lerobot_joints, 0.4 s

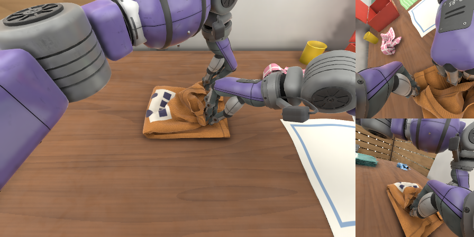R joints 111 65 -79 128 -105 38 -151, 476 -76 50, 0 37 -93, 74 63 25, 0, tips 13 37 126, 19 50 125, 3 50 126, -13 47 122. L joints 128 -4 -84 51 88 -82 -27, 602 -86 50, 0 42 -91, -18 89 41, 0, tips 13 -40 126, 22 -51 126, 4 -50 127, -13 -47 122. Torso joints 251. Base. Head 0 49. Camera 210 0 349, 66 0 -75, 0 -100 0
{"right_j1.pos": 110.7, "right_j2.pos": 65.4, "right_j3.pos": -79.1, "right_j4.pos": 128.0, "right_j5.pos": -104.9, "right_j6.pos": 37.6, "right_j7.pos": -151.3, "right_grip.pos": 0, "right_thumb_x.pos": 13.2, "right_thumb_y.pos": 37.3, "right_thumb_z.pos": 125.6, "right_index_x.pos": 19.2, "right_index_y.pos": 49.8, "right_index_z.pos": 125.3, "right_middle_x.pos": 3.5, "right_middle_y.pos": 50.2, "right_middle_z.pos": 125.8, "right_ring_x.pos": -12.6, "right_ring_y.pos": 47.4, "right_ring_z.pos": 122.0, "left_j1.pos": 127.8, "left_j2.pos": -3.7, "left_j3.pos": -83.6, "left_j4.pos": 50.6, "left_j5.pos": 88.3, "left_j6.pos": -82.2, "left_j7.pos": -27.1, "left_grip.pos": 0, "left_thumb_x.pos": 13.2, "left_thumb_y.pos": -40.2, "left_thumb_z.pos": 125.9, "left_index_x.pos": 21.6, "left_index_y.pos": -50.6, "left_index_z.pos": 125.6, "left_middle_x.pos": 4.0, "left_middle_y.pos": -50.0, "left_middle_z.pos": 126.8, "left_ring_x.pos": -12.6, "left_ring_y.pos": -47.2, "left_ring_z.pos": 121.7, "t1.pos": 250.5, "forward.pos": 0.0, "left.pos": 0.0, "turn_left.pos": 0.0, "pan.pos": -0.1, "tilt.pos": 48.8}

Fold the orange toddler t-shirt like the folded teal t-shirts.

{"right_j1.pos": 109.6, "right_j2.pos": 67.6, "right_j3.pos": -79.1, "right_j4.pos": 129.8, "right_j5.pos": -107.3, "right_j6.pos": 37.9, "right_j7.pos": -148.2, "right_grip.pos": 0, "right_thumb_x.pos": 17.1, "right_thumb_y.pos": 60.5, "right_thumb_z.pos": 117.6, "right_index_x.pos": 19.4, "right_index_y.pos": 37.4, "right_index_z.pos": 120.4, "right_middle_x.pos": 4.3, "right_middle_y.pos": 44.0, "right_middle_z.pos": 122.7, "right_ring_x.pos": -12.6, "right_ring_y.pos": 47.8, "right_ring_z.pos": 122.0, "left_j1.pos": 126.8, "left_j2.pos": -4.6, "left_j3.pos": -82.9, "left_j4.pos": 49.0, "left_j5.pos": 88.3, "left_j6.pos": -80.5, "left_j7.pos": -27.9, "left_grip.pos": 0, "left_thumb_x.pos": 17.0, "left_thumb_y.pos": -64.1, "left_thumb_z.pos": 117.3, "left_index_x.pos": 19.8, "left_index_y.pos": -36.3, "left_index_z.pos": 120.0, "left_middle_x.pos": 4.1, "left_middle_y.pos": -42.3, "left_middle_z.pos": 122.5, "left_ring_x.pos": -12.6, "left_ring_y.pos": -47.4, "left_ring_z.pos": 121.7, "t1.pos": 250.5, "forward.pos": 0.0, "left.pos": 0.1, "turn_left.pos": 0.0, "pan.pos": -0.1, "tilt.pos": 48.7}
